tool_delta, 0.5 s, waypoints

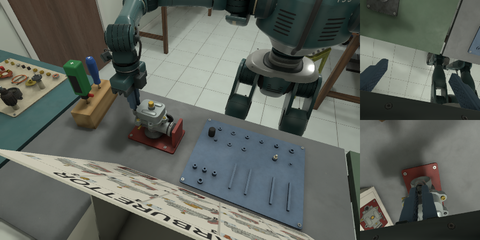R -138 447 488, 1 100 -1, 39 1 92, 9. L 642 256 314, 0 100 0, -93 0 37, 110. Base. Camera 563, 0 73 68, 100 0 0

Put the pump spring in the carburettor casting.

R500500508500500500497 L500500500 B500500500
